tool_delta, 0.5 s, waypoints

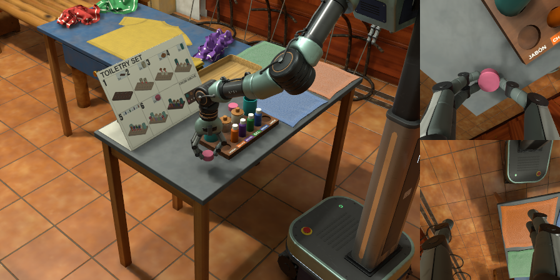R 729 912 1962, 0 100 0, -76 0 -65, 126, tips 0 -75 146, 12 74 147, -12 74 147. L 1 1055 1336, 0 100 0, 99 0 12, 31, tips 0 24 145, 12 -24 147, -12 -24 146. Base. Camera 1117, 0 60 80, 100 -1 0

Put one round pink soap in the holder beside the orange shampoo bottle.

R500500500 L547541499500500500485t500494498i500505498m500505499 B500500500
